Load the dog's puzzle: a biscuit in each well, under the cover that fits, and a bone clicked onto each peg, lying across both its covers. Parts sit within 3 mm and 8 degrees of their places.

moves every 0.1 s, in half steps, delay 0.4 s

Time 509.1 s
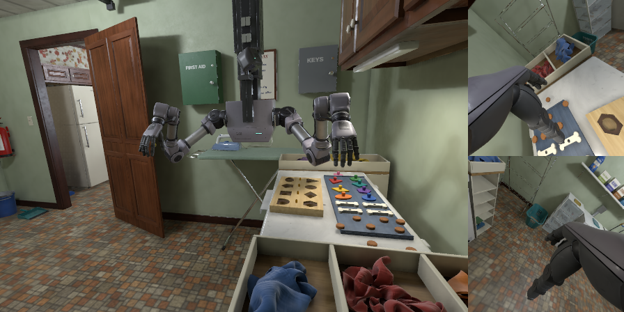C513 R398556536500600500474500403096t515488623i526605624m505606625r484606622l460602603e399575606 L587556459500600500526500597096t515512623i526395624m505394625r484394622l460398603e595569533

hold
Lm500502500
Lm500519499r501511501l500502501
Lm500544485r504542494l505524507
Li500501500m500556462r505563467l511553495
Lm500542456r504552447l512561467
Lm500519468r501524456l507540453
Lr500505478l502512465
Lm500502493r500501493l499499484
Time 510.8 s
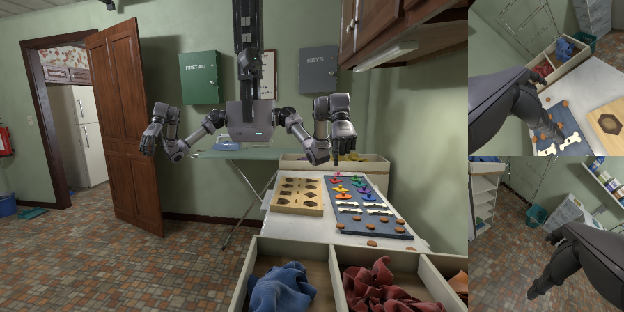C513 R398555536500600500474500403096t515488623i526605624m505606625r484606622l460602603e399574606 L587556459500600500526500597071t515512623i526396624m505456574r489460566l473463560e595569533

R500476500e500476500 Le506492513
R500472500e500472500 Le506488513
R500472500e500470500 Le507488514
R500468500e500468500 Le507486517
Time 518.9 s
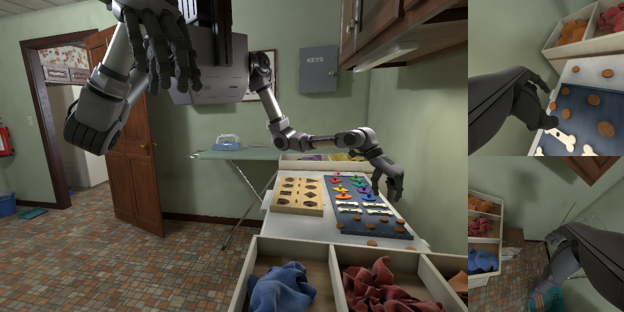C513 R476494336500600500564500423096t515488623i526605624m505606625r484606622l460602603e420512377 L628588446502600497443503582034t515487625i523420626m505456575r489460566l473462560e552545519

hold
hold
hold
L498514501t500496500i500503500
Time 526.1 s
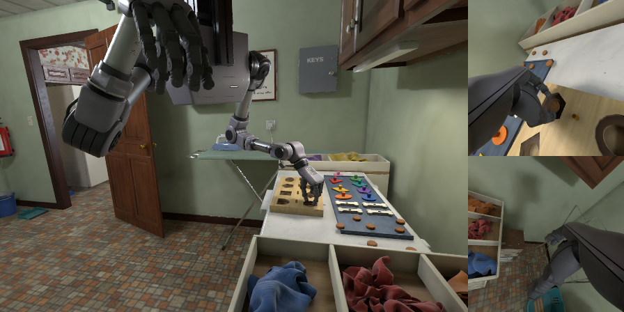C513 R477494334500600500565500424096t515488623i526605624m505606625r484606622l460602603e421512375 L570603477502600498442503582020t514479624i523430626m505456568r489459561l473462555e496541551

L593490430500520500500
L597498429500520500500
L594506428500520500500
L587514436499518498500
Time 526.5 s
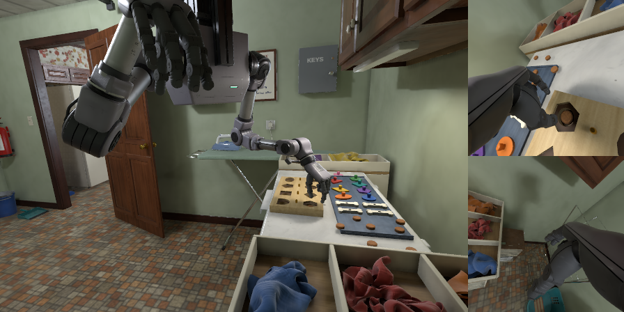C513 R477494334500600500565500424096t515488623i526605624m505606625r484606622l460602603e421512375 L580598469501600497449503586028t515484624i523424626m505457573r489460565l473462559e510545547

L561526455499512498500
L533534474500508500500
L511528491
L503516498
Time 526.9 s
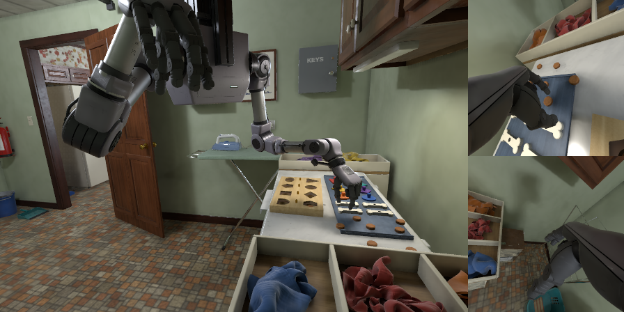C513 R477494334500600500565500424096t515488623i526605624m505606625r484606622l460602603e421512375 L601599454501600497462503593029t514484624i523424626m505457574r489460566l473462559e533549533

L498508501
hold
hold
L500502500
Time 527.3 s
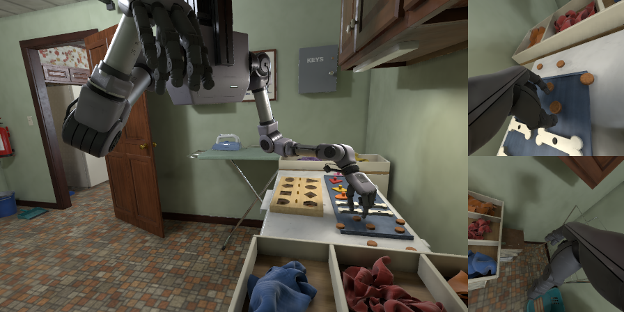C513 R477494334500600500565500424096t515488623i526605624m505606625r484606622l460602603e421512375 L605605451500600497466503594029t514484624i523424626m505457574r489460566l473462559e538549527

hold
L500500500
hold
hold
L500506500t501498500i500502500
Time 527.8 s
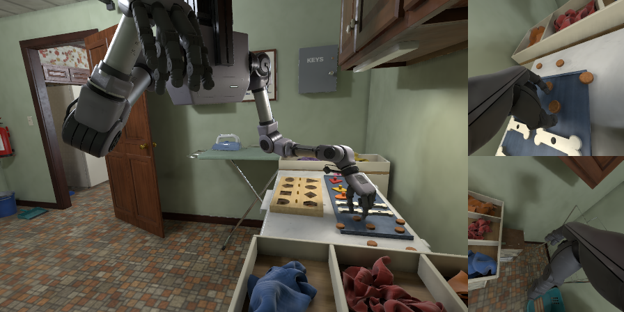C513 R477494334500600500565500424096t515488623i526605624m505606625r484606622l460602603e421512375 L605605451501600497466503594029t514484624i523424626m505457574r489460566l473462559e537549527

L500514500t500494500i499506500
L500518500
L500516500t500495500i499506500
L500510500t500496500i499506500
L502506499t500496500i499506500
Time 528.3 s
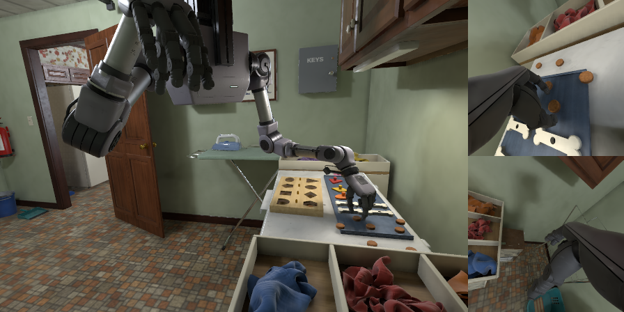C513 R477494334500600500565500424096t515488623i526605624m505606625r484606622l460602603e421512375 L605607451501600497466503594026t515482624i523426626m505457574r489460566l473462559e537549527

Lt500496500i499506500
Lt500495500i499506500
Lt500495500i499507500
Lt501496499i500505498
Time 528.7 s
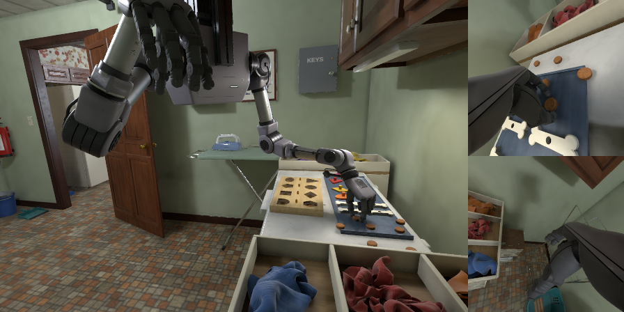C513 R477494334500600500565500424096t515488623i526605624m505606625r484606622l460602603e421512375 L605609451501600497466503594017t515477625i522433626m505457574r489460566l473462559e537549526

Lt501494498i500506497m500500497r500500497l500500498
L498498501
L498482501i500505499m500500497r500500497l500500497
L493462504m500500497r500500497
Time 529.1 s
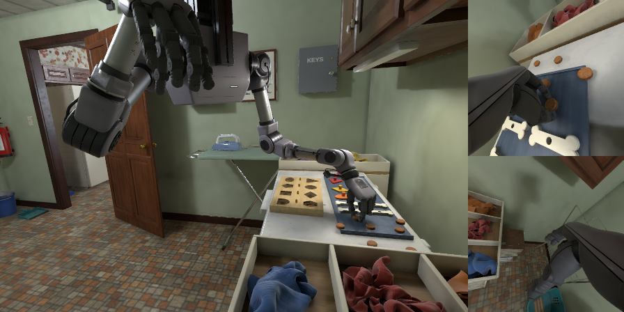C513 R477494334500600500565500424096t515488623i526605624m505606625r484606622l460602603e421512375 L605609450501600497466503594014t515476625i522437627m505457574r489460566l473462559e537549526

L465448520499504498500
L433448537500508500500m500500497r500499498l500499498
L407468552500512500500
L395486559500514500500
